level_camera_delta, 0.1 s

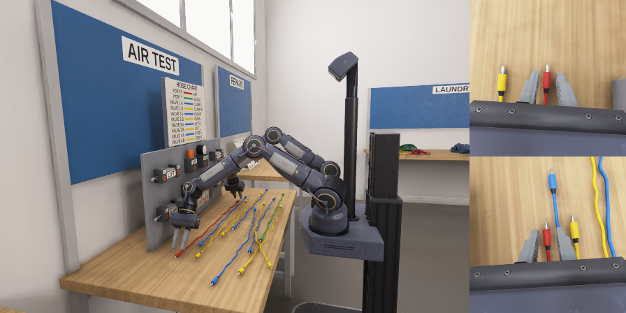R 7 471 1649, 19 82 54, 94 0 -33, 26. L -225 472 997, -19 82 -54, -94 0 33, 26. Base. Camera 511, 0 14 99, 100 3 0

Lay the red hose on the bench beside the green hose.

R497504499500500500494 L500505500 B500500500
